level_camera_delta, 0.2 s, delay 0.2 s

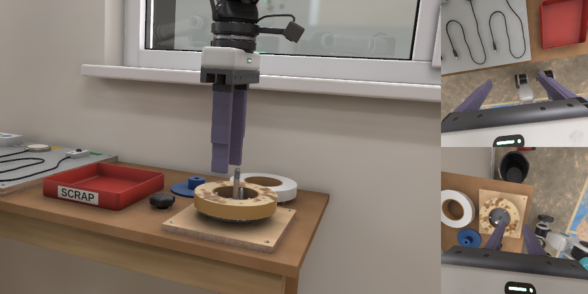R 18 134 611, 0 100 1, -37 1 -93, 49. L -475 72 732, 0 100 0, 93 0 -37, 128. Base. Camera 253, 1 18 98, 100 -6 0

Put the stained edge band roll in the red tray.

R499507501499501500500 L500500500 B500500500
